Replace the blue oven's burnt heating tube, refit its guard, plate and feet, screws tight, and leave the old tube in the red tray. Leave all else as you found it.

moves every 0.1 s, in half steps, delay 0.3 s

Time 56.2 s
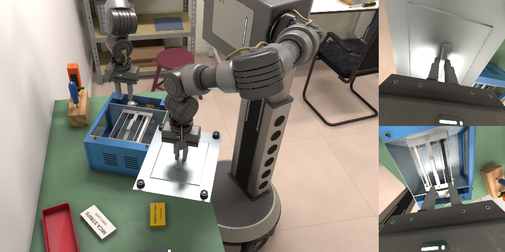C542 R442703503499600500401499517030e429611557 L495711437500600500402500518014e540610408

L513496487e522514487
Le513512491
hold
hold
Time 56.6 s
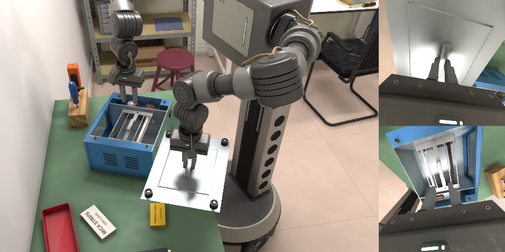C542 R444703501500600500402500518030e430611556 L500711430500600500402500518014e547612404

hold
hold
R500520496
R499542488 L500498500
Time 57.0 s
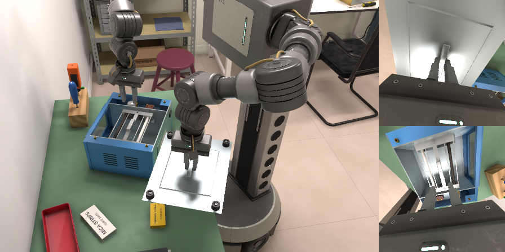C542 R444703501500600500402500518030e430611556 L501711430500600500402500518014e547612404

R498572481
R496586476
R497586479e508560470
R498574486e510546476
R498560495e504536487
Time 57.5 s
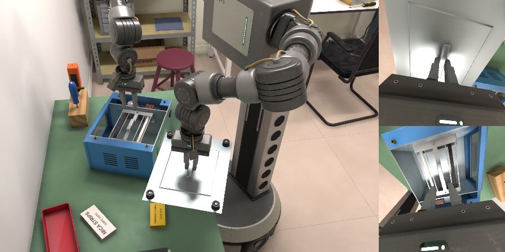C542 R444713498500600500402500518030e430620551 L501711430500600500402500518014e547612404

R500548500e501534494
R500526500
R502512501
hold
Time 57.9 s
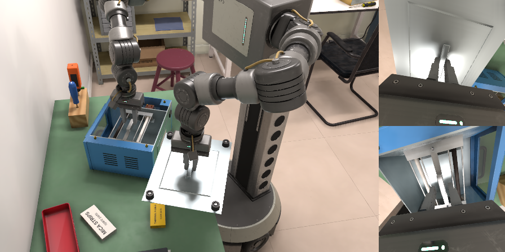C542 R444727496500600500402500518030e432628548 L501711429500600500402500518014e547612404

R502500501500500500470
hold
hold
hold
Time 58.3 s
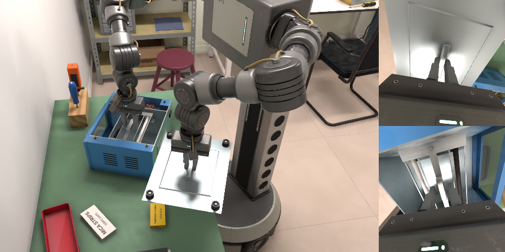C542 R444729496500600500402500518030e432629548 L500711430500600500402500518014e547612404

hold
hold
hold
hold
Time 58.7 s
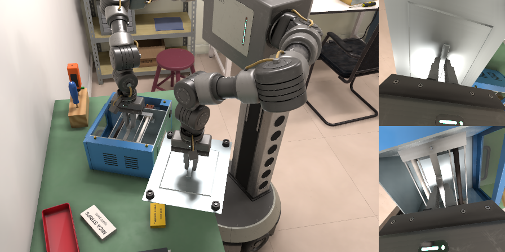C542 R444729496500600500402500518013e432629548 L501711430500600500402500518014e547612404

R499484502
R501470503
R505452503
R518446504
R548458511
R580480520
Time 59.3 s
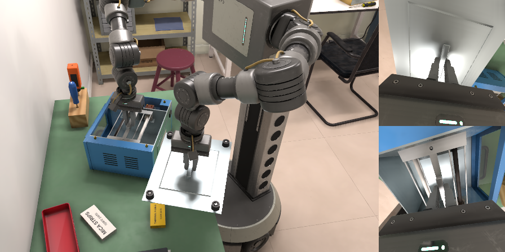C542 R444725496500600500402500518013e431626549 L500711430500600500402500518014e547612404

R602496524e511498483
R602500524e517500475
R581508521
R554518513
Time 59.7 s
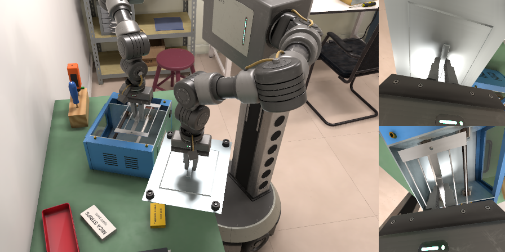C542 R457719499499600500402500518013e432623548 L501711430500600500402500518014e547612404

R525522508
R509522504500500500517
R501514503
hold
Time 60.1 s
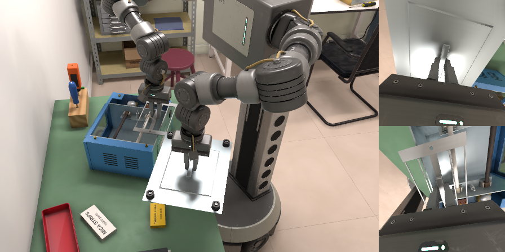C542 R468722502500600500402500518013e435625544 L501711430500600500402500518014e547612404

hold
hold
hold
hold
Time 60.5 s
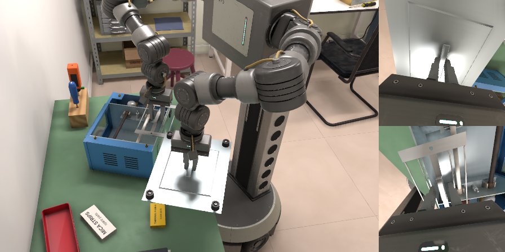C542 R469724502499600500402499518030e435627544 L501711430500600500402500518014e547612404

hold
R500478500
R496458500
R470446498
R440452495
R406470491e479470538
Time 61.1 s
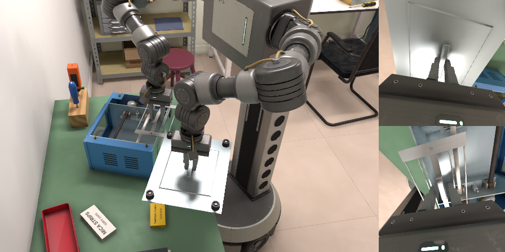C542 R468722502499600500402499518030e434624544 L500711430500600500402500518014e547612404

R385492489e480484535
R378504488
R383506488
R408502492500500500500
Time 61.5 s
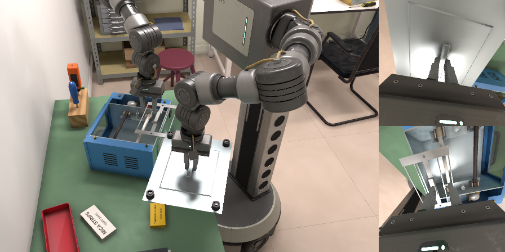C542 R456714500499600500402499518030e431619551 L501711430500600500402500518014e547612404

R434502494
R466500496
hold
hold
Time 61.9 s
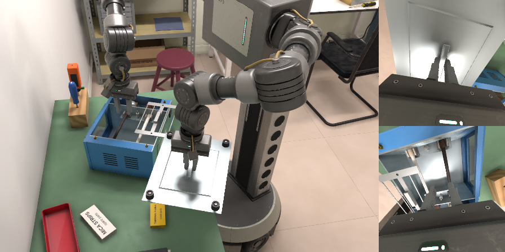C542 R435715498500600500402500518030e429620553 L500711430500600500402500518014e547612404

hold
R502516501
R503534499
R503552499
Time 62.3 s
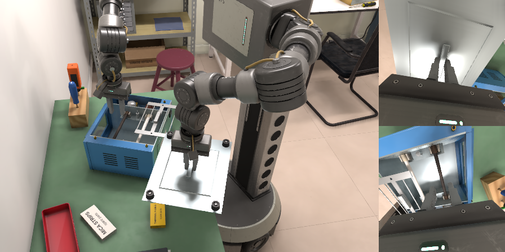C542 R432715498500600500402500518030e429620553 L501711430500600500402500518014e547612404

R502558501498500499500
R502558501e501536494
R500554500
R500546500
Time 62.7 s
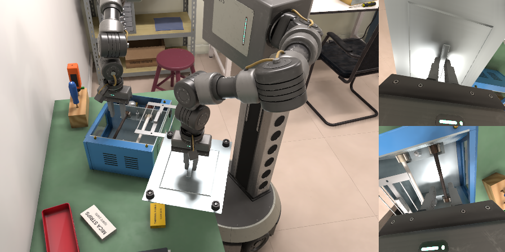C542 R433722498500600500402500518030e429626552 L501711430500600500402500518014e547612404

R501540503
R499522502
hold
R500500500
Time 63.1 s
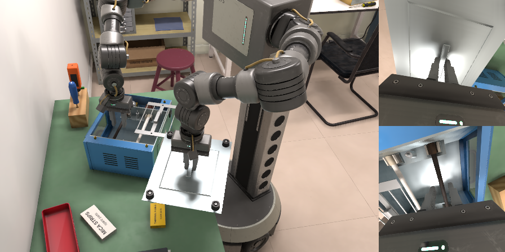C542 R433732498500600500402500518030e430632551 L501711430500600500402500518014e547612404

R502500501500500500493
hold
hold
R500498500500500500493
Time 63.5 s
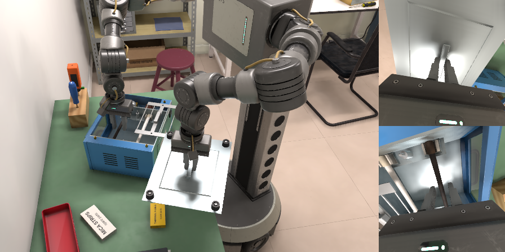C542 R433734498500600500402500518030e430633551 L501711430500600500402500518014e547612404

hold
R500498500500500500494
hold
R502500501500500500496
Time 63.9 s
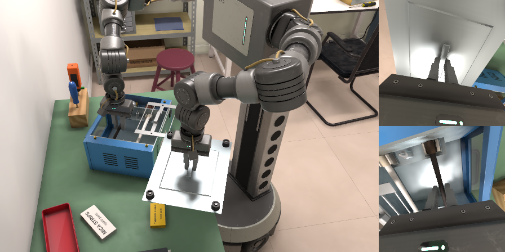C542 R433734498500600500402500518016e430633551 L501711430500600500402500518014e547612404

hold
hold
hold
hold
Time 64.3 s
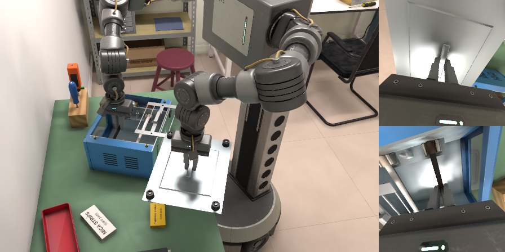C542 R433734498500600500402500518010e430633551 L501711430500600500402500518014e547612404

R499486502
R499470502
R500454500
R502448501
R500434500
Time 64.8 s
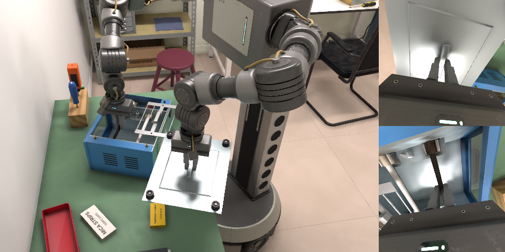C542 R433732498500600500402500518010e430631551 L500711430500600500402500518014e547612404

R501426503e500444509
R499432502
R502450501
R502474501
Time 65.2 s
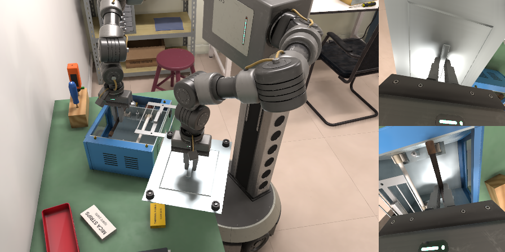C542 R433720498500600500402500518010e429623553 L500711430500600500402500518014e547612404

R500490500
hold
hold
hold
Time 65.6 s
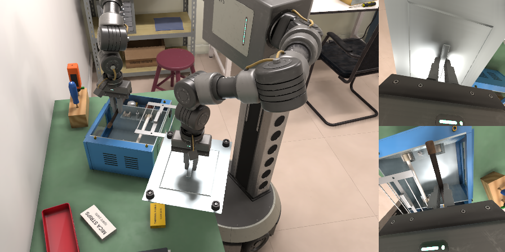C542 R433713498500600500402500518010e429618554 L501711430500600500402500518014e547612404

hold
B501500502
B502500504
B504500506
B505500508
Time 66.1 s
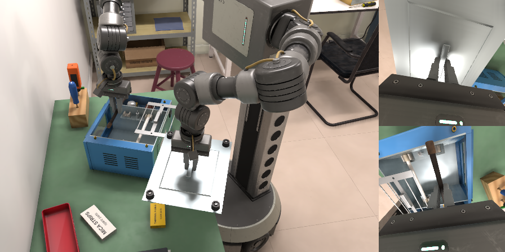C542 R433713498500600500402500518010e429618553 L501711429500600500402500518014e547612404

B506500510
B507500512
B508500513
B508500515
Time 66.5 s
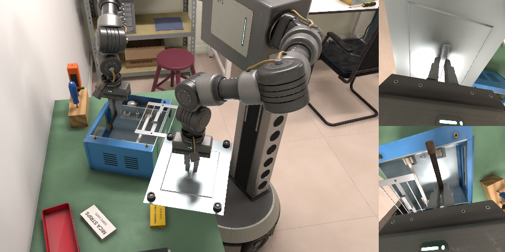C542 R432714494500600500401500516010e428618550 L502711427500600500401500515014e549612402

B509500515
B510500517
B511500517
B510500518
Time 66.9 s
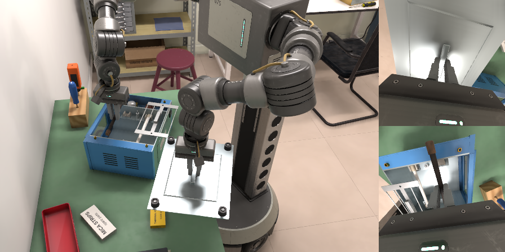C542 R432713487500600500401500512010e425618542 L504711423500600500401500511014e552612400

B510500518
B511500518
B511500518
B510500517
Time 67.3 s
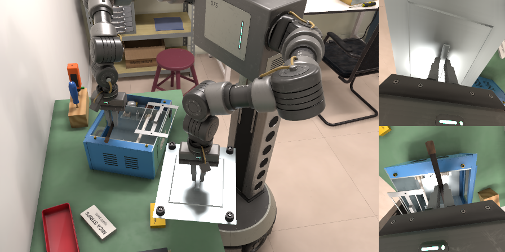C542 R432714478500600500400500507010e422618533 L507711418500600500400500506014e557612397

B510500517
B510500516
B509500515
B508500513
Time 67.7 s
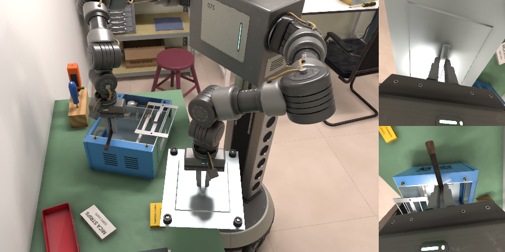C542 R432714469500600500400500502010e420618523 L511711413500600500400500501014e561612395

B507500512
B506500510
B505500508
B504500506
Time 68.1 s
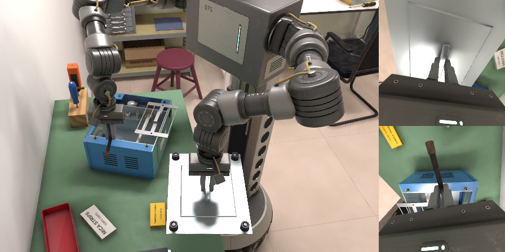C542 R433714462500600500400500497010e418618516 L513711409500600500400500497014e564612393

B503500505
hold
hold
hold
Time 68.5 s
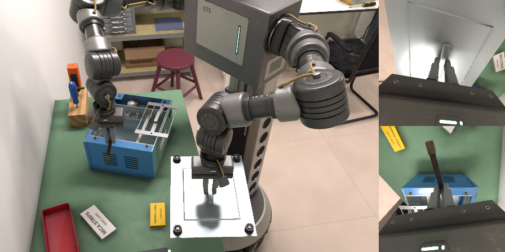C542 R434714458500600500400500495010e418618512 L515711407500600500400500495014e566612392

hold
hold
hold
hold
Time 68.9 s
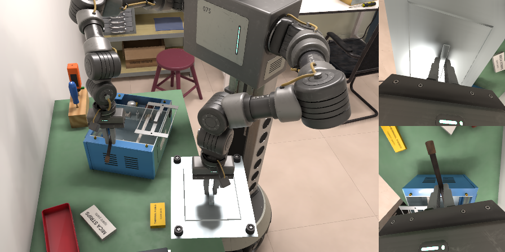C542 R434713458500600500400500495010e418618511 L515711407500600500400500495014e566612392

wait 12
B500500503
B500500507
B500500512
B500500513
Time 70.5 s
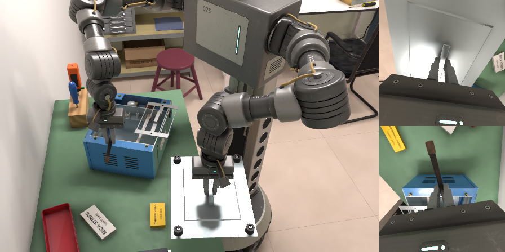C542 R434713458500600500400500495010e418618511 L515711407500600500400500495014e566612392

B500500510
B500500505
hold
hold
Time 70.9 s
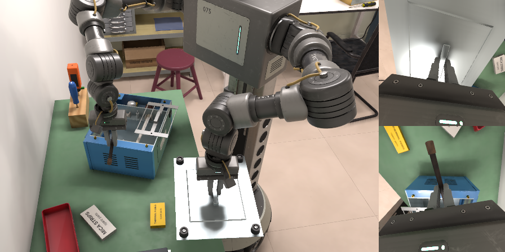C542 R436713454500600500400500492010e419618507 L519711406500600500400500492014e571612393

hold
hold
hold
hold
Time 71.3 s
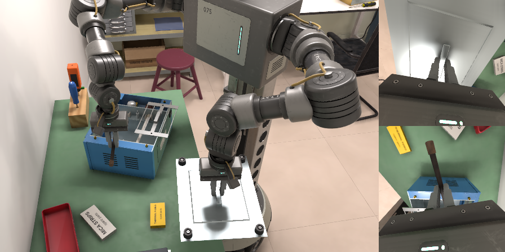C542 R437713454500600500400500492010e419618507 L520711406500600500400500491014e572612393

hold
hold
hold
hold
